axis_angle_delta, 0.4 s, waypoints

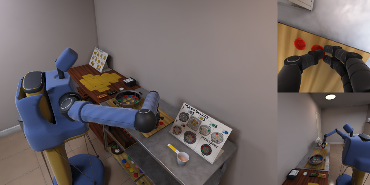R 714 -318 66, 21 11 -97, -87 -42 -24, 0, tips 0 -10 176, 15 9 177, -15 8 178. Base. Camera 60 -1252 1093, 39 76 -52, 90 -44 2

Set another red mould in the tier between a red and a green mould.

position: -1.1 5.8 6.5; rotation: -0.05 -0.01 1.00 3.5; thumb: 0.0 0.3 -0.1; index: 0.0 -0.2 -0.1; middle: 0.0 -0.4 -0.1
base: 0.0 0.0 0.0
